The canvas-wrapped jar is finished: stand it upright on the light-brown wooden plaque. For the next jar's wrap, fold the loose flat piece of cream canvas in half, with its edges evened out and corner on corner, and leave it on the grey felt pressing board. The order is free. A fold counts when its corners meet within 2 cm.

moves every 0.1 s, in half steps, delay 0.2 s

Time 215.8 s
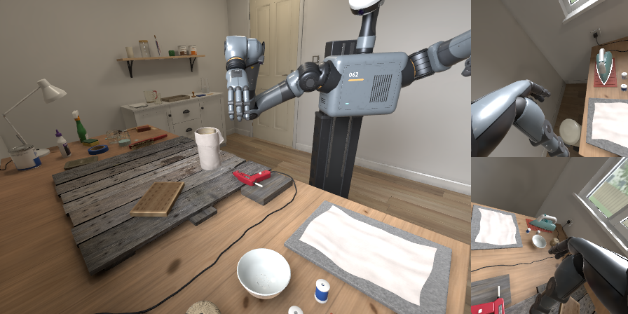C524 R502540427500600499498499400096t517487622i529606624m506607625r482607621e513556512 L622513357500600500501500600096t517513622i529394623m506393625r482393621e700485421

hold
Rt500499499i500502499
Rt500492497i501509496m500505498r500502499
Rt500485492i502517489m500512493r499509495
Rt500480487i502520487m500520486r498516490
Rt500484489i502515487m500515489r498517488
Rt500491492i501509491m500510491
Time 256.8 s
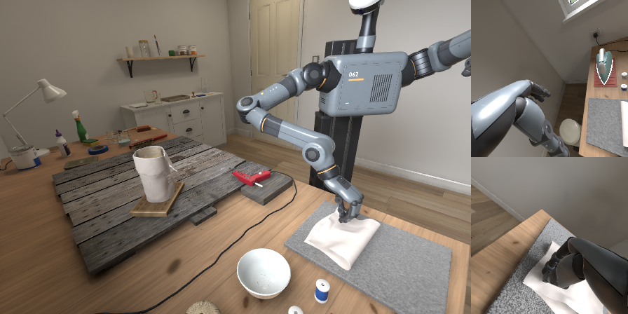C524 R578616384501600500568500427000t516540624i524550625m506548625r487548621e510549473 L622513356500600500501500600096t517513622i529394623m506393625r482393621e700485421

R498484502
R496466504
R495448506500500502500
R495438508t501508498
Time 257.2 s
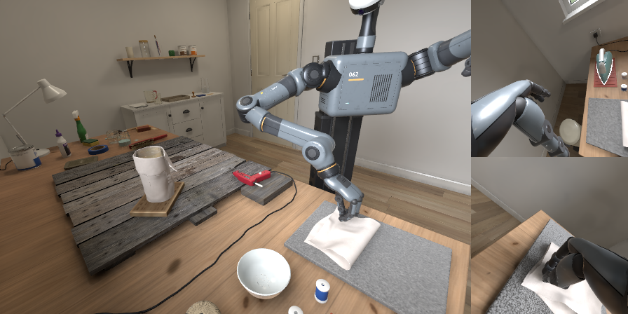C524 R577613385501600500568500427000t516540624i524550625m506548625r487548621e509549473 L622513356500600500501500600096t517513622i529394623m506393625r482393621e700485421

R495428506t501499500i500505501m500507501r499509502
R496424504500502500500t501481501i502522503m500522502r498521502
R498424500t501472500i503533501m500532500r497531501
R498428500t500473499i503527499m500529499r497528499
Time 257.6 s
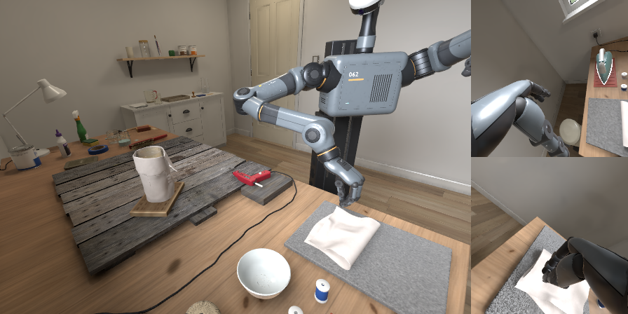C524 R576599386500600500568500427000t516539624i524553625m506552626r487553622e506541474 L622513357500600500501500600096t517513622i529394623m506393625r482393621e700485421

R500444500t500483499m500515498
R500464500t500492499i501506499m500507499
R500482500i500502499m500502499
hold
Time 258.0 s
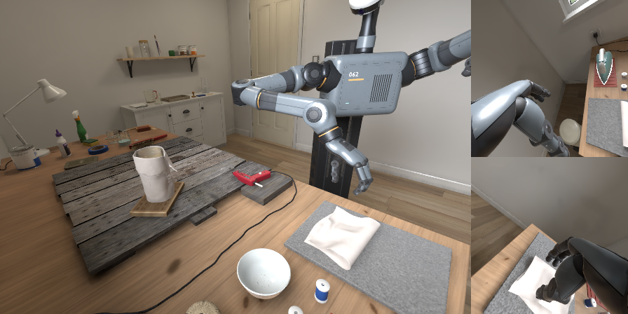C524 R576586386500600499568500427057t517510624i527583625m506583625r484584621e504532475 L622513357500600500501500600096t517513622i529394623m506393625r482393621e700485421

hold
hold
hold
hold
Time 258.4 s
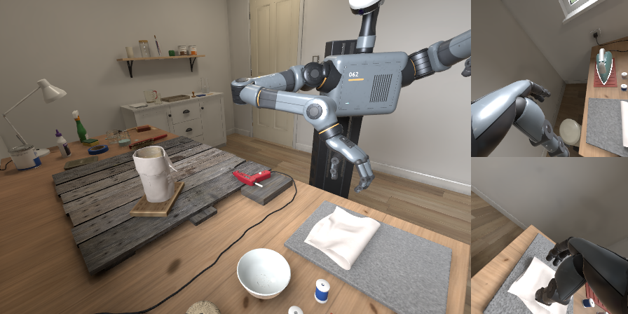C524 R576584386500600500568500427060t517508624i527584624m506585624r484585621e504531474 L622513356500600500501500600096t517513622i529394623m506393625r482393621e700485421

hold
hold
hold
hold
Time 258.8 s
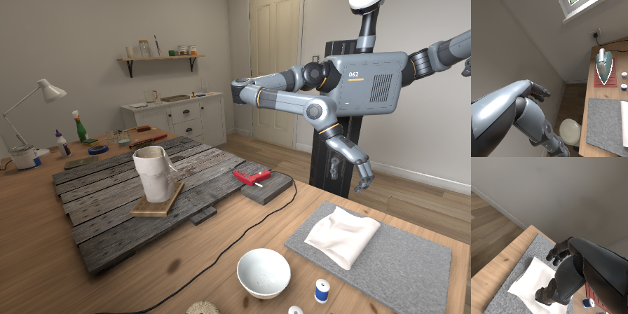C524 R576584386500600500568500427060t517508624i527584624m506585624r484585621e504531474 L622513357500600500501500600096t517513622i529394623m506393625r482393621e700485421

done
